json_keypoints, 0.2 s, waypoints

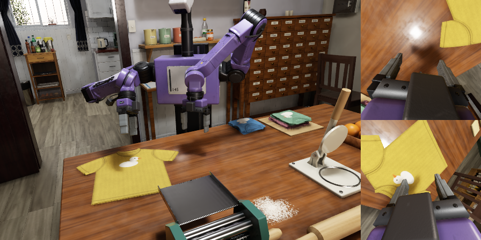R 549 -168 153, 46 12 -88, 89 -8 46, 70. L 421 74 121, 13 0 -99, -38 -93 -5, 94. Base. Camera 1398 195 531, -92 -17 -35, -17 98 -5
{"right": {"points": [493.9, -182.7, 258.1, 509.6, -164.5, 132.2, 589.4, -171.8, 173.3]}, "left": {"points": [405.7, 74.1, 239.7, 400.0, 21.3, 117.9, 442.8, 126.8, 123.5]}, "base": [0.0, 0.0, 0.000]}

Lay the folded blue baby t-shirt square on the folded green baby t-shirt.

{"right": {"points": [491.3, -183.4, 259.6, 507.1, -165.1, 133.7, 586.9, -172.4, 175.0]}, "left": {"points": [402.9, 73.6, 240.9, 397.6, 20.9, 119.1, 440.4, 126.3, 124.9]}, "base": [-24.2, 0.2, -0.010]}
